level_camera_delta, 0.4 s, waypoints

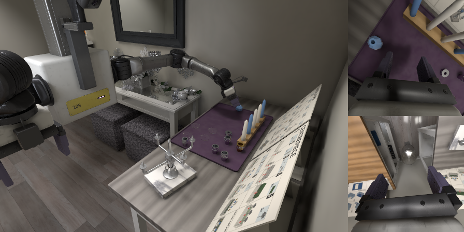R -282 261 297, 0 100 0, 62 0 79, 94. L 350 481 1027, 53 84 -11, -20 -1 -98, 59. Base. Camera 593, -1 48 88, 100 2 0

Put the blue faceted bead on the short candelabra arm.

R500500500 L564525589501446505500
